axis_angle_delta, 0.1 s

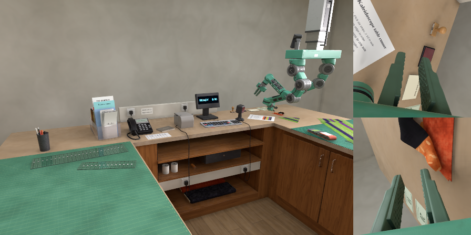R 416 -26 48, 19 -82 -53, -16 51 -84, 26. L 436 296 248, 45 30 -84, 88 -1 47, 22. Base. Camera -1545 2277 688, 87 -43 -26, -44 -90 0

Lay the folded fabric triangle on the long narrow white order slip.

right position: -0.1 -0.4 1.3; rotation: 0.84 -0.08 -0.54 8.0; gripper: 3.0
left position: 0.0 -0.1 0.0; rotation: -0.87 0.45 -0.19 0.1
base: 0.0 0.0 0.0
